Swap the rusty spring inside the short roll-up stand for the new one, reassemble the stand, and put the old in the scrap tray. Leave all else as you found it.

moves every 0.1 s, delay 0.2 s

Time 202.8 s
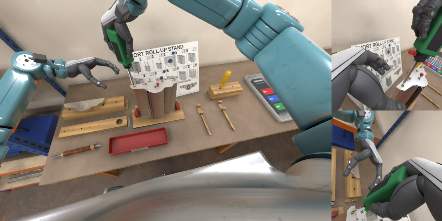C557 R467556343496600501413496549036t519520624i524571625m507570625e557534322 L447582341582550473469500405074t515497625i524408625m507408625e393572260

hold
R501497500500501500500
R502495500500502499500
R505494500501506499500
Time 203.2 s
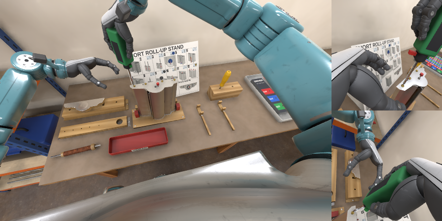C557 R467556343496600501413496549036t519520624i524571625m507570625e557534322 L447582341582550473469500405074t515497625i524408625m507408625e393572260

R508494501501510500500t503532490i498483495
R511495502500514501500
R513497502500516500500
R514499502500517500500
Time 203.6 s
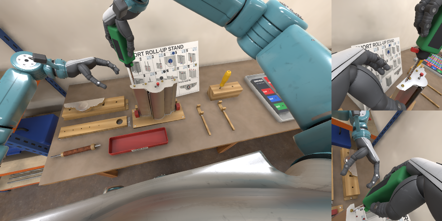C557 R469554343497600502417496556036t520520624i524571625m507570625e558532322 L447582341582550473469500405074t515497625i524408625m507408625e393572261

R514499502501518500500
R513499502501517500500
R512499502500515500500
R509500502500512499500e501494500
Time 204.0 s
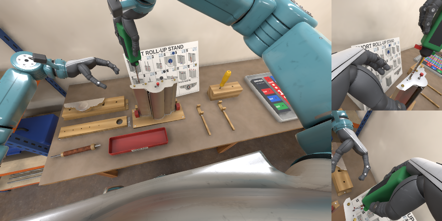C557 R475554344497600503434496575036t521520624i524571625m507570625e561531322 L447582341582550473469500405074t515497625i524408625m507408625e393572260

R506500501500508499500e501495500
R503500500500504500500e501498500
hold
hold
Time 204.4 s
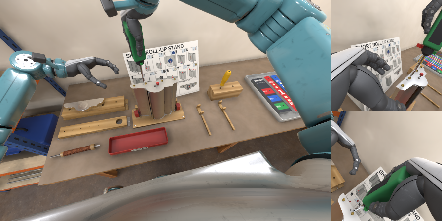C557 R479553345498600504449496586036t521520624i524571625m507570625e562529321 L447581340582550473469500405074t515497625i524408625m507408625e393572260

R500499500
Rt503532490i497483495m498486494
R500499500500497499500
R501499500500495499500
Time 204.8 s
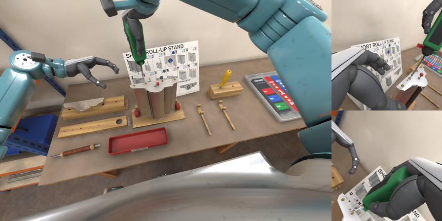C557 R479553345498600504450495586036t521520624i524571625m507570625e562529321 L447581340582550473469500405074t515497625i524408625m507408625e393572260

R501499501500494500500
R501499501500494500500
R500498501500496499500
R500498500
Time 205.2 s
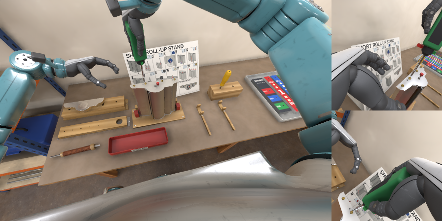C557 R479553345498600504444496583035t523520624i522571625m505569625e563529321 L447581340582550473469500405074t515497625i524408625m507408625e393572260

hold
hold
R501501500t500532490
R502504500
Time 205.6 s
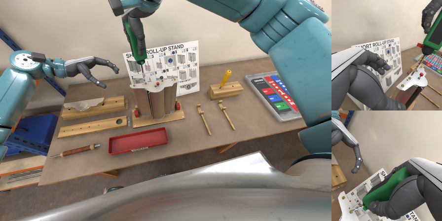C557 R479553345499600504442496581035t523520624i522571625m505569625e564529321 L447581340582550473469500405074t515497625i524408625m507408625e393572260

R501505500
R500505500
R500506500
R500507500
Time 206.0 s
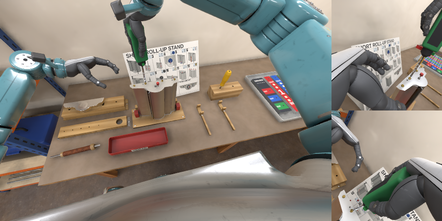C557 R480555345499600504442496581035t522520624i522571625m505569625e564530321 L447581340582550473469500405074t515497625i524408625m507408625e393572260

R500508500t499532490m501487495
R500509500500500500500
hold
R501509501
